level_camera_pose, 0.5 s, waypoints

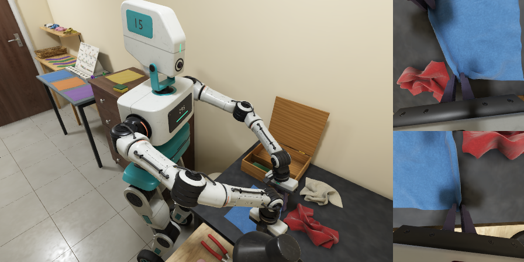R 263 868 455, 7 100 -6, 64 -9 -76, 14. L 385 864 629, 17 97 -16, -63 23 74, 14. Base. Camera 883, 0 58 82, 100 0 0
R566717364507600494564491424014 L596716407517597484437523574014 B500500500

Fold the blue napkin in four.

R566710364505600496564493423027 L597710408518597484437523574027
